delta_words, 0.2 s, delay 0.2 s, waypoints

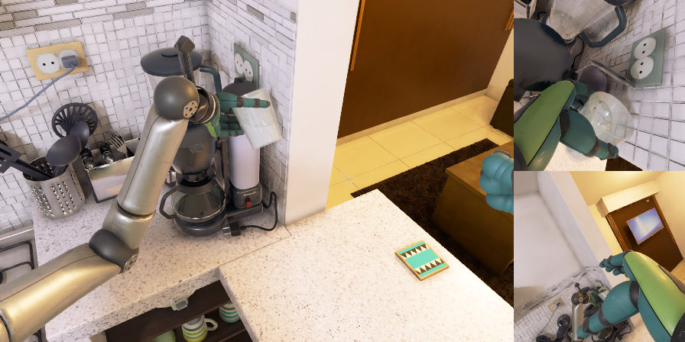R 100 155 111, -73 18 66, 55 -40 73, 96, tips 15 -12 123, 21 106 124, 4 106 125, -13 107 122, -28 104 102. L -11 419 706, 88 28 39, 47 -63 -61, 73, tips 15 0 125, 21 -89 126, 4 -87 126, -13 -85 122, -27 -85 110. Camera 767, 0 64 77, 100 0 0

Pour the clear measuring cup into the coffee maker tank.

R right 0 L left 1 away 3 tipnear 5 tipright 3 close 15t500472500i500520499m500511499r500506500l500499500
